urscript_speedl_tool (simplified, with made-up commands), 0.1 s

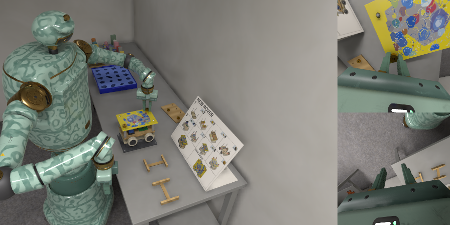R -183 786 585, 1 100 0, -15 0 99, 42. L -74 833 1151, 0 100 0, -99 0 13, 19. Base. Camera 1008, 4 59 80, 100 -6 0

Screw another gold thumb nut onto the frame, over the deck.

right: speedl(in_tool([0.000, 0.000, 0.000, 0.00, 0.00, 0.00]), a=5)
right: rq_move(157)
left: speedl(in_tool([0.000, 0.000, 0.000, 0.00, 0.00, 0.00]), a=5)
left: rq_move(185)
set_base([0.000, 0.000, 0.00])
